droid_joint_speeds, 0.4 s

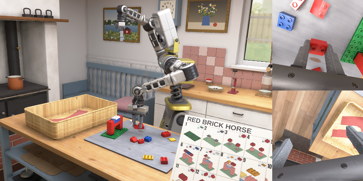R joints 156 4 -131 59 -21 106 -141, 398 -63 536, 0 0 -100, 0 100 0, 110. L joints 41 98 -64 113 86 -66 -101, 298 461 77, 0 0 -100, 88 -47 0, 30. Torso joints 466. Base. Camera 393 1793 618, -6 -97 -24, -100 5 3

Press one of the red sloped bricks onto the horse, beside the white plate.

[0.00, 0.00, 0.00, 0.00, 0.00, 0.00, 0.00, 0.00, 0.28, -0.50, 0.42, -0.04, -0.07, -0.77, 0.27, 0.99, 0.000, 0.000, 0.000, 0.000]
